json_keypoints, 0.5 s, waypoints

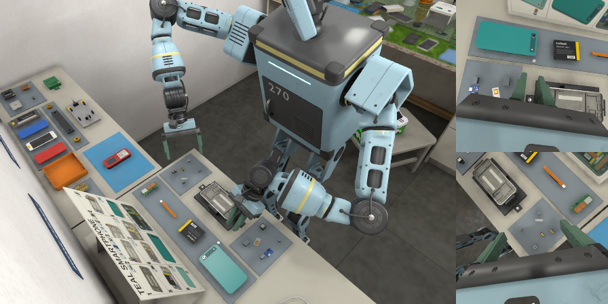R 434 -197 961, 26 43 -87, 87 -50 1, 110. L 485 123 915, 58 -4 -81, -8 -100 0, 22. Base. Camera 810 514 1845, -42 -51 -75, -74 67 -4
{"right": {"points": [402.8, -248.4, 1064.8, 377.5, -164.6, 960.1, 490.4, -229.1, 961.9]}, "left": {"points": [415.4, 128.1, 1012.7, 483.5, 101.7, 915.1, 486.8, 143.7, 915.2]}, "base": [0.0, 0.0, 0.000]}

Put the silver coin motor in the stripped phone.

{"right": {"points": [402.7, -248.2, 1064.9, 377.4, -164.4, 960.2, 490.2, -228.9, 962.0]}, "left": {"points": [466.1, 86.3, 998.6, 549.3, 97.3, 910.3, 533.7, 136.3, 910.5]}, "base": [-0.1, 0.1, 0.000]}
